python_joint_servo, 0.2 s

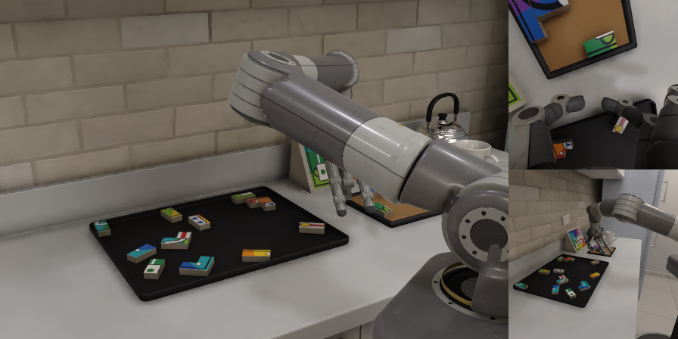R joints -3 71 -81 88 37 96 116, 495 -415 55, -8 -3 -100, -67 74 3, 26, tips 0 -26 158, 30 125 157, 0 23 160, -30 124 157. Torso joints 770. Base. Camera -93 733 562, 55 -76 -33, -81 -58 -1
arm.servo_j([-0.045, 1.242, -1.407, 1.541, 0.642, 1.682, 2.030])
arm.gripper.move(0.026)
arm.move_thumb(0.000, -0.026, 0.158)
arm.move_index(0.030, 0.125, 0.157)
arm.move_middle(0.000, 0.023, 0.160)
arm.move_ring(-0.030, 0.124, 0.157)
torso.move(0.770)
base.move(0.000, 0.000, 0.000)

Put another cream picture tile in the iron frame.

arm.servo_j([-0.150, 1.230, -1.422, 1.666, 0.693, 1.717, 2.121])
arm.move_thumb(0.000, -0.025, 0.158)
arm.move_index(0.030, 0.124, 0.157)
arm.move_middle(0.000, 0.024, 0.160)
arm.move_ring(-0.030, 0.124, 0.158)
torso.move(0.772)
base.move(0.000, 0.000, -0.001)
